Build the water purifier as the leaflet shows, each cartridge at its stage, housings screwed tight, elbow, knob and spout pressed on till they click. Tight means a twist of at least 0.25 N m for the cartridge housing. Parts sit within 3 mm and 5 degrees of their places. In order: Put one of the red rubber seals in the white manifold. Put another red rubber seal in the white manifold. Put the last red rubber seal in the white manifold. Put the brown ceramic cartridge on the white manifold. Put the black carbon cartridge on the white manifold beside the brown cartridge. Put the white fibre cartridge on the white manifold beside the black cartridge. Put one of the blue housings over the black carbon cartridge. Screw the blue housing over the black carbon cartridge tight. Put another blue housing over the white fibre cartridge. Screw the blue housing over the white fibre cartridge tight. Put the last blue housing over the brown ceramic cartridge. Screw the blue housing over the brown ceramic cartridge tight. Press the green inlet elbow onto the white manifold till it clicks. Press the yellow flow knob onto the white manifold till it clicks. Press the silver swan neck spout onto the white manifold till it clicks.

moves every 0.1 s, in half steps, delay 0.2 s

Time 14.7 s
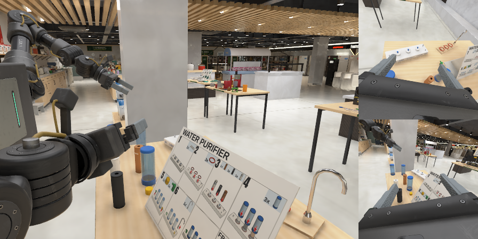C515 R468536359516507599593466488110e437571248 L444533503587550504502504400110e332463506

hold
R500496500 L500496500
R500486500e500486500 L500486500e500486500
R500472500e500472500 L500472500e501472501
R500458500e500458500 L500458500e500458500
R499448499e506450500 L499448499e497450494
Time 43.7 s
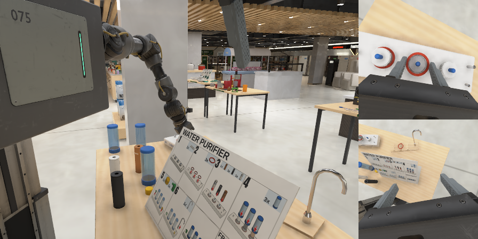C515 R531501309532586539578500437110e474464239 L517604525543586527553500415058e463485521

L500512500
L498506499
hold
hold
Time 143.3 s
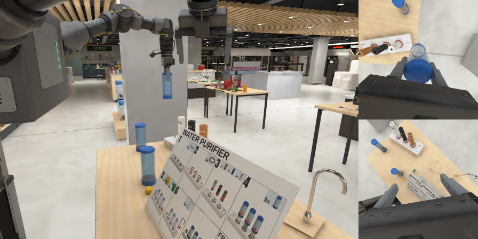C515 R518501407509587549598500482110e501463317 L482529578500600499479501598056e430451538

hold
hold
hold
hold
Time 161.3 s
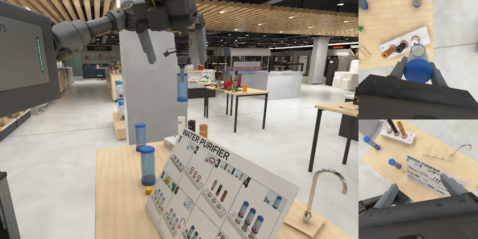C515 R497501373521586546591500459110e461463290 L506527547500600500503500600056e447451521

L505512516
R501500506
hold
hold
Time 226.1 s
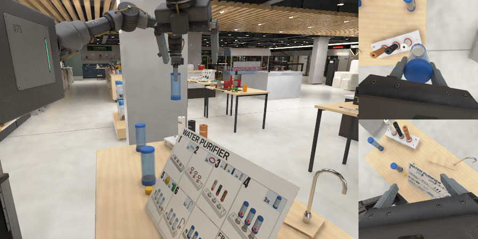C515 R507501389515587548595500470110e480464302 L495528563500600499492501600056e440450530

hold
B497500493
B490500477
L499498499 B484501461
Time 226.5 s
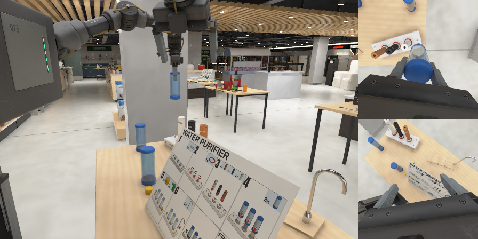C515 R506501388516586548595500469110e480463302 L495527562500600500492500600056e440450530

R491496489 L496490490 B481501455
B484501462
L497494495 B491500480
hold
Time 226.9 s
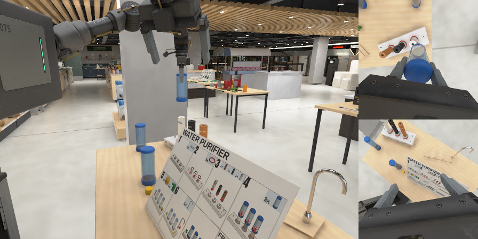C515 R499501376520587546592500461110e464463291 L505528550500600499501501600056e446451522

R511504519 L505514516
hold
hold
hold
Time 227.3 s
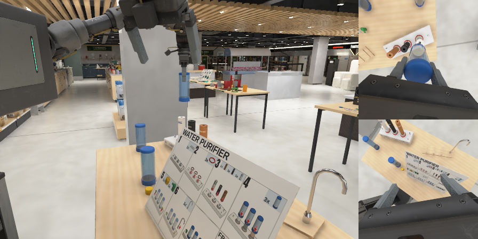C515 R495501370522586546590500457110e458464288 L507527544500600500505500600056e448450519

hold
L500496497
hold
hold
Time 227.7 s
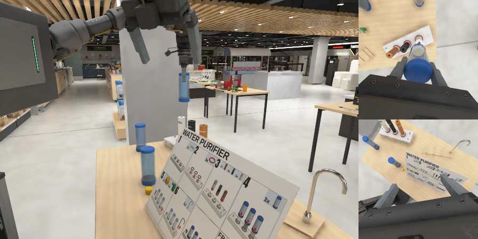C515 R495501370522586546590500457110e458463288 L507527544500600500505500600056e448450519

hold
B501500503
B507500516
B514500533
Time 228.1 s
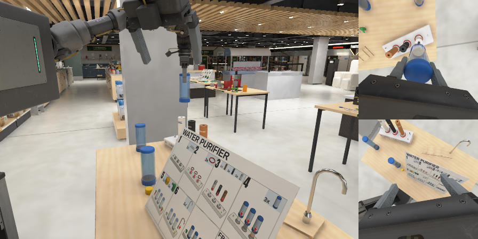C515 R496501371521586545590500457110e458464288 L507528545500600499505501600056e448451519

R505502507 L502504507 B519501544
B518501543
R505502510 B512500529
hold
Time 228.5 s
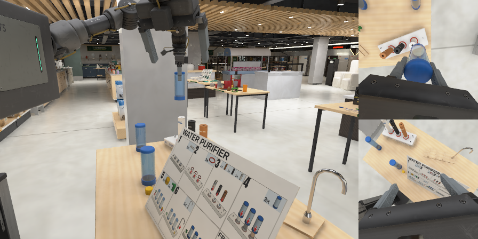C515 R502500380518586548594500465110e472464296 L499526555500600500497500600056e443450526

R487494484 L492486486
R489494480
hold
hold
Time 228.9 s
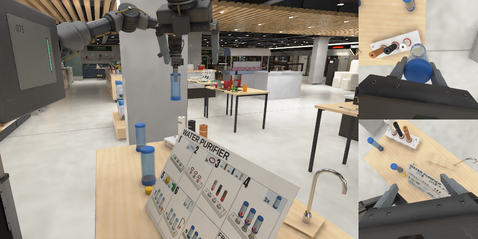C515 R507501390515587548595500470110e480463302 L495528564500600499491501600056e439450530

hold
hold
hold
hold
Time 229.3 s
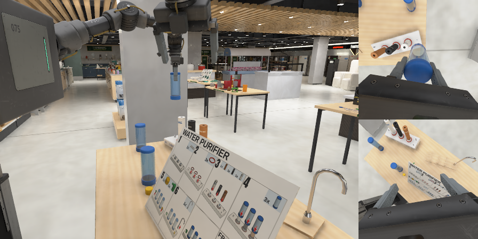C515 R506501389515586548595500469110e480464302 L495528563500600500492500600056e440450530

hold
hold
B496500490
B489500474
